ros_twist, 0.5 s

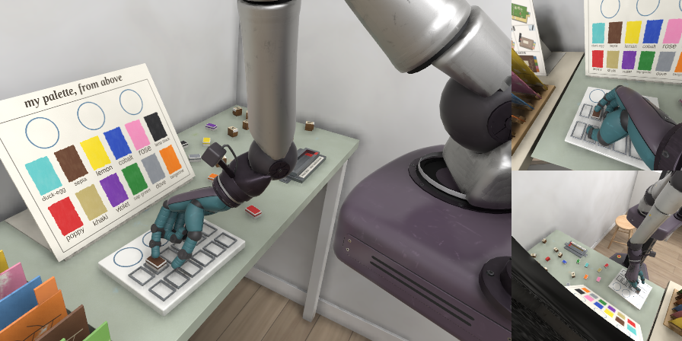R 373 260 49, -20 61 -77, 98 17 -12, 20, tips 15 22 124, 15 71 125, 7 43 74, -10 40 65, -22 40 58. Base. Camera -51 503 496, 60 -62 -50, -69 -72 6

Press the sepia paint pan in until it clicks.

twist: {linear: {x: -0.004, y: -0.005, z: -0.039}, angular: {x: 0.00, y: 0.00, z: 0.00}}
gripper: {position: 0.020}
thumb: {thumb_x: 0.000, thumb_y: 0.000, thumb_z: 0.000}
index: {index_x: 0.000, index_y: 0.000, index_z: 0.000}
middle: {middle_x: 0.000, middle_y: 0.000, middle_z: 0.000}
ring: {ring_x: 0.000, ring_y: 0.000, ring_z: 0.002}
little: {little_x: -0.001, little_y: -0.002, little_z: 0.001}
cmd_vel: {linear: {x: 0.000, y: 0.000}, angular: {z: 0.000}}
